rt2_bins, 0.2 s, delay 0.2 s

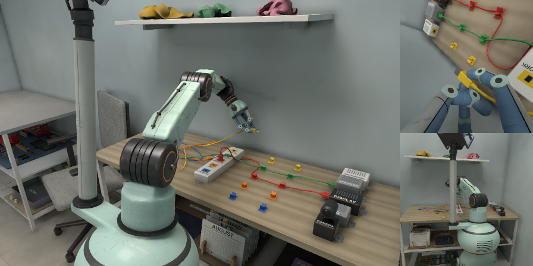R 619 31 143, -3 -71 -70, 4 70 -71, 21, tips 0 29 103, 13 2 146, -13 2 146. Base. Camera -486 -518 622, 73 57 -37, 60 -80 -3

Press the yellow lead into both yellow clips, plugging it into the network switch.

0 128 114 109 128 128 128 245 128 128 128 128 128 128 128 128 128 128 128 128
